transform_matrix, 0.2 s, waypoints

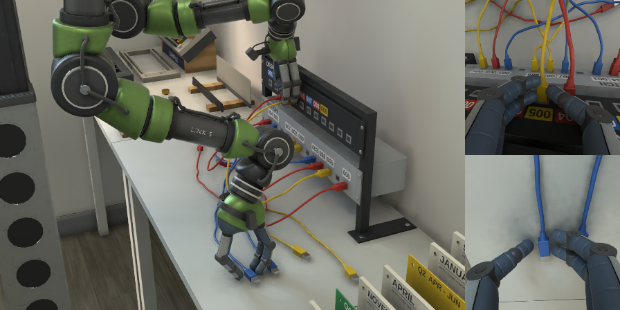R 253 -285 818, 5 -10 -99, 99 12 4, 22, tips 0 -20 145, 12 19 147, -12 19 147. L 494 46 1006, 5 -16 -99, 10 98 -15, 7, tips 0 12 144, 12 -10 146, -12 -12 147. Base. Camera -114 -1194 1527, 32 84 -43, 93 -37 -3
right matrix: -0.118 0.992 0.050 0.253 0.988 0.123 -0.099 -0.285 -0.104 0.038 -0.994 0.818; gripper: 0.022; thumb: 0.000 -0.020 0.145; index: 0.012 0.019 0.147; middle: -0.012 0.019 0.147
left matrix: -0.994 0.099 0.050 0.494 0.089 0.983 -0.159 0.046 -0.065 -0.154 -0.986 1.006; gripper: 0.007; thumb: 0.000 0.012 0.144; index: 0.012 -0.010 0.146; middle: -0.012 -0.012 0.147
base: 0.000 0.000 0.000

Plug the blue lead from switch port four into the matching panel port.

right matrix: -0.118 0.992 0.050 0.254 0.988 0.122 -0.099 -0.285 -0.104 0.038 -0.994 0.817; gripper: 0.021; thumb: 0.000 -0.020 0.146
left matrix: -0.994 0.097 0.056 0.491 0.087 0.983 -0.161 0.046 -0.071 -0.155 -0.985 1.006; gripper: 0.000; thumb: 0.000 -0.004 0.137; index: 0.012 0.003 0.141; middle: -0.012 0.003 0.140
